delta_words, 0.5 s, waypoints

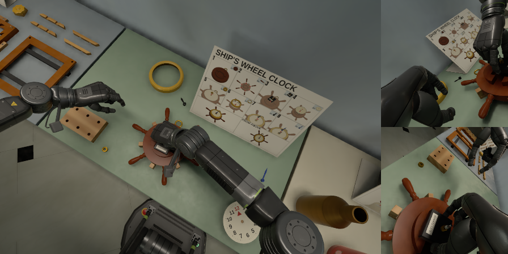R -58 705 175, 1 100 3, -86 -1 50, 35, tips 15 10 124, 16 76 125, 6 45 63, -10 43 56, -22 42 51. L -223 638 285, 42 91 5, -82 39 -42, 15, tips 15 -25 124, 16 -68 126, 6 -43 74, -10 -40 66, -21 -39 60. Base. Camera 788, 6 95 32, 100 -6 0

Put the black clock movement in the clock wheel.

R down 2 away 9 tipaway 1 cw 4 tipright 1 close 15t502519498i502482497m500500500r500499500l500500500 L left 1 tipaway 0 close 1t500500500i500500500m500500500r500500500l500500500 B500500500
